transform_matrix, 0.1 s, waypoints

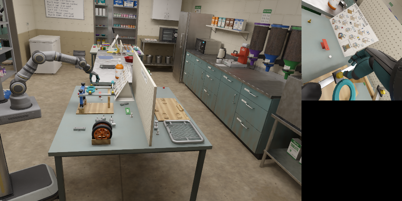R 629 -24 214, 0 0 -100, 100 9 0, 28, tips 13 19 105, 18 59 105, 3 60 105. Base. Camera -45 -1762 831, 56 74 -38, 82 -57 8
matrix: -0.088 0.996 0.001 0.629 0.996 0.088 -0.003 -0.024 -0.004 0.001 -1.000 0.214; gripper: 0.028; thumb: 0.013 0.019 0.105; index: 0.018 0.059 0.105; middle: 0.003 0.060 0.105
base: 0.000 0.000 0.000

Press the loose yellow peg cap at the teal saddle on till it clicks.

matrix: -0.088 0.996 0.001 0.629 0.996 0.088 -0.003 -0.024 -0.003 0.001 -1.000 0.206; gripper: 0.029
